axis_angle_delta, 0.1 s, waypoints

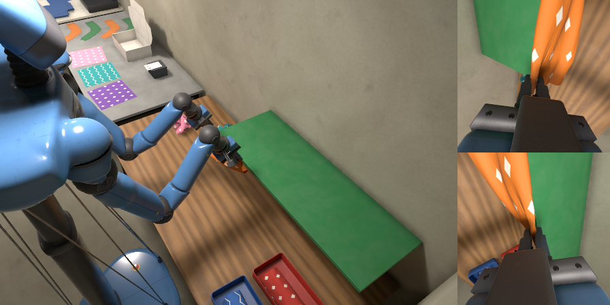R 592 -121 397, 55 0 -83, 83 0 55, 12. L 591 99 397, 54 0 -84, -84 0 -54, 14. Base. Camera 82 -854 1348, 38 59 -72, 85 -52 2

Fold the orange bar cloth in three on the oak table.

right position: 11.2 1.0 4.3; rotation: -0.01 1.00 0.00 3.3; gripper: 1.0
left position: 11.1 1.0 4.3; rotation: 0.06 1.00 0.02 3.1; gripper: 1.1
base: 0.0 0.0 0.0
